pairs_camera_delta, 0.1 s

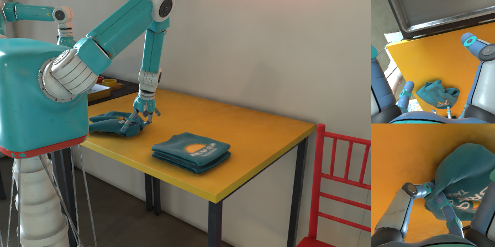R -169 4 1408, -21 82 54, -76 -48 44, 3, tips 0 -6 123, 96 0 108, 0 10 122, -97 0 108. L -511 -258 1618, 1 93 36, 13 -35 93, 100, tips 0 57 123, 96 0 108, 0 -56 123, -96 0 108. Base. Camera 534, -1 -93 -36

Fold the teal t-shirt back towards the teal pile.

R: position x=+0 y=+0 z=+0 grip=-2 thumb thumb_x=+0 thumb_y=-4 thumb_z=+0 index index_x=+1 index_y=+0 index_z=-1 middle middle_x=+0 middle_y=+0 middle_z=+0 ring ring_x=+0 ring_y=+0 ring_z=+1 | L: position x=+0 y=+0 z=+0 grip=+1 thumb thumb_x=+0 thumb_y=+0 thumb_z=+0 index index_x=+0 index_y=+0 index_z=+0 middle middle_x=+0 middle_y=+0 middle_z=+0 ring ring_x=+0 ring_y=+0 ring_z=+0
